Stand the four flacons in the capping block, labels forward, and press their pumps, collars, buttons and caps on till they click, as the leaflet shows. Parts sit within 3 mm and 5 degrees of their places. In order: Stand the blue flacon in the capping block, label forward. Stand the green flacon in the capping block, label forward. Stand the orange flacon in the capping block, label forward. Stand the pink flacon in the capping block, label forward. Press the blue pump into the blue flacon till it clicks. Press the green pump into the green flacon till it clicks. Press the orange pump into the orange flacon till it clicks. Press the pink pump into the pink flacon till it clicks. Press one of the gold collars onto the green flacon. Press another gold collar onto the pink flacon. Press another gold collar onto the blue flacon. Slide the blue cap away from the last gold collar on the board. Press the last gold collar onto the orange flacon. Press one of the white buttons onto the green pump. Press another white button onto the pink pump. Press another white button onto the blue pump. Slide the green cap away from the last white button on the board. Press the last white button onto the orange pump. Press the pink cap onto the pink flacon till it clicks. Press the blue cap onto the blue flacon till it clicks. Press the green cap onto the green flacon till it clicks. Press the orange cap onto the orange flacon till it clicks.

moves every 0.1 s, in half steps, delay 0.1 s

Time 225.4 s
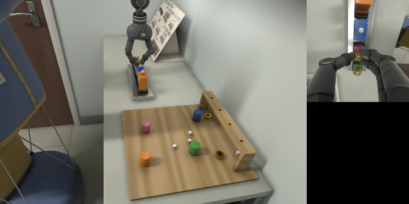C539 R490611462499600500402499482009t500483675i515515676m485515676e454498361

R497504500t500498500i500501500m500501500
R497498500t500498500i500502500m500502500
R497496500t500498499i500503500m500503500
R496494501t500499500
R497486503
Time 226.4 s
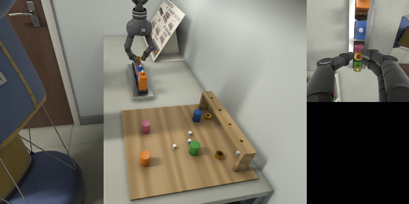C539 R490607462500600500402500482017t500479675i515519676m485519676e452495361

hold
hold
hold
hold
Re513516497
Re523528493
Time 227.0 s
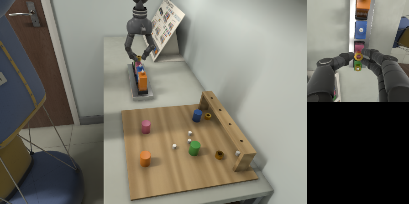C539 R491606462500600500402500482017t500479675i515519676m485519676e451495361

Re526534493
R498498501497500500500t500495500i500505501m500505501
R497490508489500499500t500494500i500507501m500507501
R495480515482500500500t500494501m500507502e455458585
R496478517475500498500t500496501i500505501m500505501e432444613
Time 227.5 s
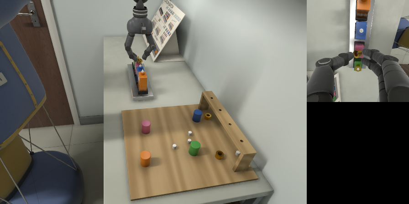C539 R491605463500600495402499482026t500474675i515523677m485523677e451496369

R498480515473500497500m500503501e436460618
R498492510479500497500e467492590
R501502504486500499500e490510559
R502506499492500499500
R497506497
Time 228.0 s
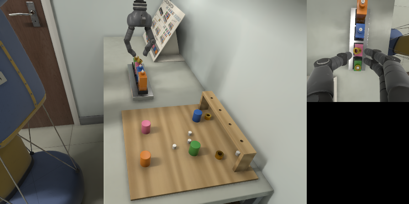C539 R491602465501597478402497482033t500472676i515527678m485527678e442491387

hold
R497500500
hold
R497500500
hold
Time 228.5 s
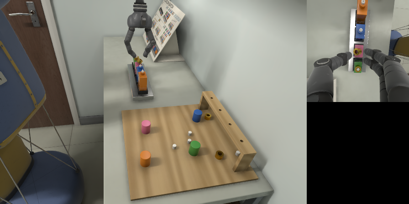C539 R491603465501597476402497482033t500472676i515527678m485527678e442492389

hold
R498498501500500503500
R502500499502500509500e501504507
R504502499505502514500
R506502498505502517500
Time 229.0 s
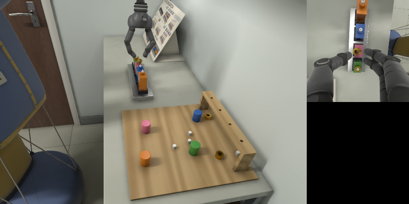C539 R491604465497597477402492482033t500472676i515527678m485527678e442492389

R506502498504502520500
R504502499504502520500
R506502498504504520500e524530509
R505502496504504520500e531540508
R505504496505502517500
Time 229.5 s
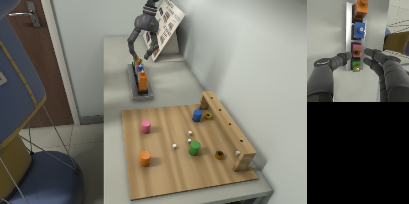C539 R492605464480596481404477484033t500472676i515527678m485527678e446497390

hold
hold
hold
hold
hold
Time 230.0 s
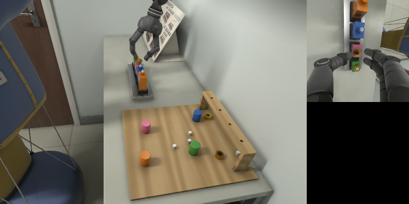C539 R493605464472595483406470484033t500472676i515527678m485527678e449501391

hold
R499498498
R499498498
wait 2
R497500500
Re507504502
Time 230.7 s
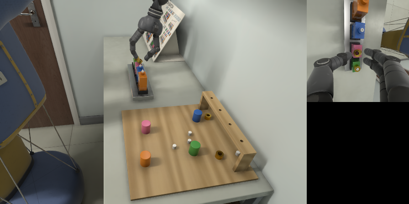C539 R493605464473595483406470484033t500472676i515527678m485527678e449501391

Re513500499
Re517494495
Re520490496
Re522490494
Re522490494
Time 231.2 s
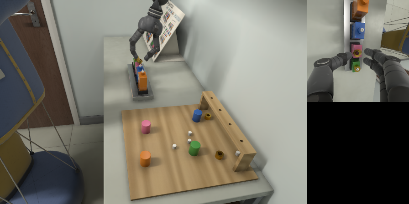C539 R493605464472595483406470484033t500472676i515527678m485527678e452499390

Re522488494
Re520490496
Re517490495
Re514494498
R497496500e510496499
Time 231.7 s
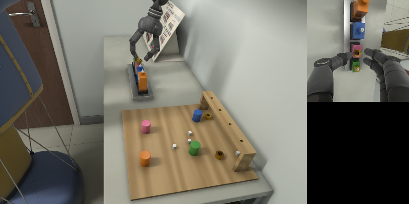C539 R493606464472595483406470484033t500472676i515527678m485527678e457495388

Re504498502
hold
hold
R502500499504502507500e501502502
R506502498508502515500e501502502
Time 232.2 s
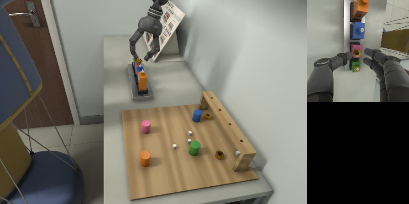C539 R493606464472595484406469484033t500472676i515527678m485527678e458494387

R507502496510504518500e501502502
R506504495509504516500e502504499
R500510494506502513500e509512495
R493516495506502510500
R493514498
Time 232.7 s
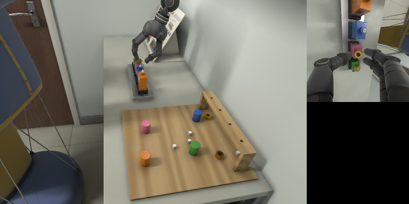C539 R494608463458590491411457484033t500472676i515527678m485527678e458494387

R495508497
hold
R496500501
hold
hold
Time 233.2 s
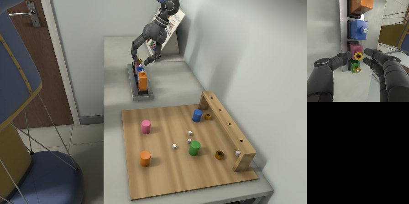C539 R493610463457590493412456484033t500472676i515527678m485527678e461497384

hold
Rt500504500i500496500m500495500
hold
Rt500504500m500495500
Rt500504500i500496500m500495500
Rt500504500i500496500m500495500
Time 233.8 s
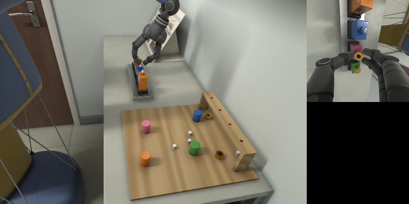C539 R493610463457590493411456484024t500476676i515523678m485522678e461497384

Rt500504500i500496500m500495500
Rt500504500i500496500m500495500
Rt500504500i500496500m500495500
Rt500500501i500501500m500499500
Rt500503499i500498499m500497499
